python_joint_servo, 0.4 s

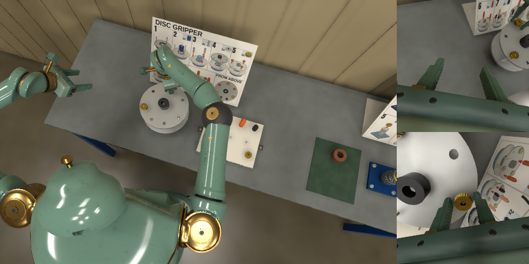R joints 104 6 -111 59 -101 92 -89, 574 -51 994, 0 -1 -100, 93 37 -1, 38. L joints 113 71 -103 119 -106 59 -5, 506 251 1109, 50 -41 -76, -63 -78 0, 66. Torso joints 350. Base. Camera 106 -219 2007, 28 3 -96, 13 -99 1
right.servo_j([1.810, 0.103, -1.936, 1.034, -1.763, 1.614, -1.553])
right.gripper.move(0.038)
left.servo_j([1.980, 1.241, -1.789, 2.077, -1.858, 1.036, -0.093])
left.gripper.move(0.066)
torso.move(0.350)
base.move(0.000, 0.000, 0.000)

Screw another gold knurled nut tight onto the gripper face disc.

right.servo_j([1.824, 0.095, -1.967, 1.025, -1.716, 1.597, -2.439])
